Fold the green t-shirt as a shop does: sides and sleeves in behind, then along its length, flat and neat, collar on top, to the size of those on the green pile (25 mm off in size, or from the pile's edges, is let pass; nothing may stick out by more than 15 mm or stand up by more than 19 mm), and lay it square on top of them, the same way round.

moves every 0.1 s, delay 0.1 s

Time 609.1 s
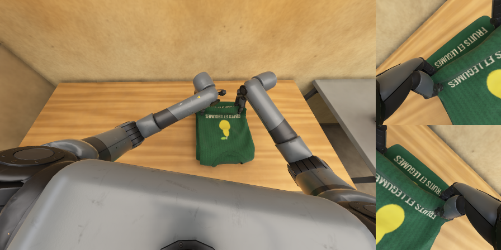C562 R574644351501589455497545589002t514545623i525562625m506565624r486557619e595600263 L521644349501589455502455411002t517457621i525439625m506439626r487446622e448603296 E509562

R500502509 L499502509499500499500
R500501510499500500500 L499502510
R499502510 L499502510499500500500
R499502510499499499500 L500502510
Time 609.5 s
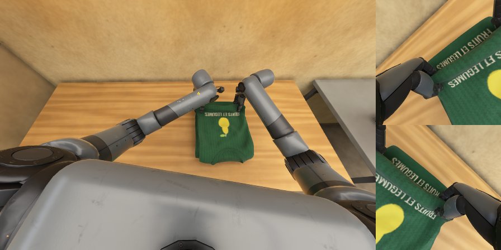C562 R573645355500589454497546589002t514545623i525562625m506565624r486557619e593599268 L521645353502588453503453412002t517457621i525439625m506439626r487446622e449601297 E509562

R500502510 L500502510499500500500
R500502510499500500500 L499502509
R500502509 L499502509499500500500
R500501509499500500500 L499502509
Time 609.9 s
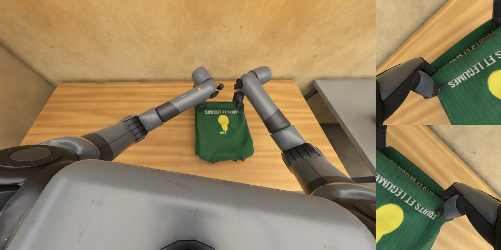C562 R573646359501588452497548588002t514545623i525562625m506565624r486557619e591597273 L521646357502588452503452412002t517457621i525439625m506439626r487446622e451599300 E509562

R500502508 L500502508e501493507
R500502508 L500501508499500500500e499492509
R500502507499500500500 L499501507e499492508
R500501506 L500501507e499493507
